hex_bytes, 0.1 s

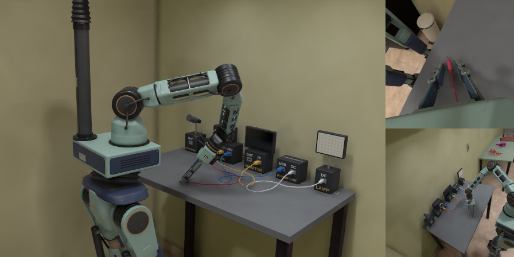R -11 663 1745, -60 80 8, 14 0 99, 32. Base. Camera 687, 1 24 97, 100 -3 0

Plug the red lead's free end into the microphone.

800800800800800800D73800800800
